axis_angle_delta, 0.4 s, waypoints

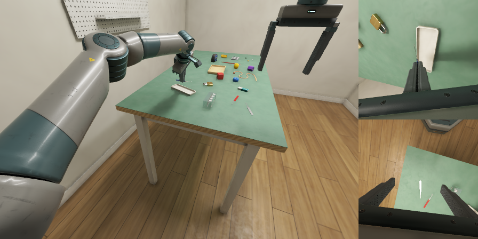R 697 -192 237, 0 0 -100, 0 100 0, 128. L 926 211 73, 54 16 -83, -82 31 -48, 2. Camera 140 22 389, 77 20 -60, 25 -97 0

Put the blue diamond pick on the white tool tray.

right position: 0.0 0.0 0.0; rotation: 0.24 -0.97 -0.09 0.1
left position: 0.2 0.1 -1.0; rotation: 0.80 0.18 -0.58 7.1; gripper: 0.0
